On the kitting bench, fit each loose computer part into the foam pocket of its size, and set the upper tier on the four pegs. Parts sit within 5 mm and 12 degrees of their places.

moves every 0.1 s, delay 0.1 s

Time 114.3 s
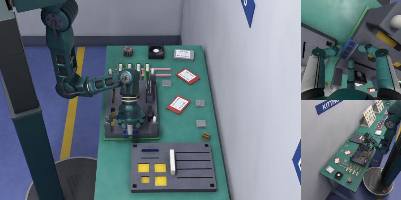C545 R482824530500600507498493600048t500468652i527516652m471517652e420787556

R500501501t500502500i501501501m500500501
R500496499504500500500t500504500i497498500m504498500
R500491498508500500500i496498500
R501491496512500500500t500504501i495497500m505497500
R501494494515500500500m505497500
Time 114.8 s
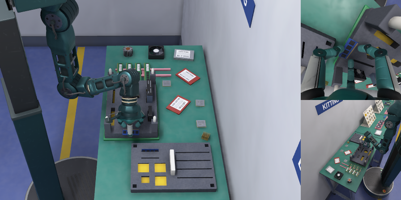C545 R482821530500598517498483598041t500472652i524514653m474515653e424787555

R500497492517500500500t500503499i496498498m505497498
R500499491516500500500t500501500i499499500m502499500
R500501492516500500500
R500503492516500500500m500500501
R500507494514500500500
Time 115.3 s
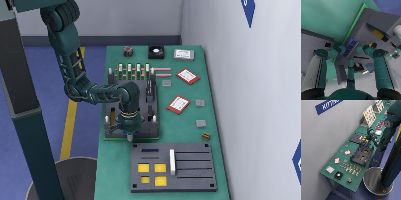C545 R482821526500588547498453588035t500474653i522513653m477513653e431787549

R500511496511501501500
R500511500506501501500
R500508503
R500505506
R499504509
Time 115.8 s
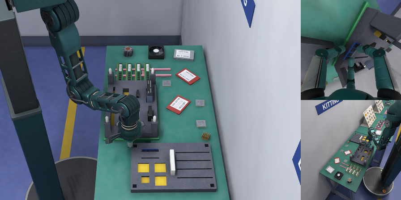C545 R482825527500583557499443583035t500474653i522513652m478513653e433786548

R500500508493500500500
R500496506487500500500
R500494506484500500500
R500493506484500500500
R500494506484500500500
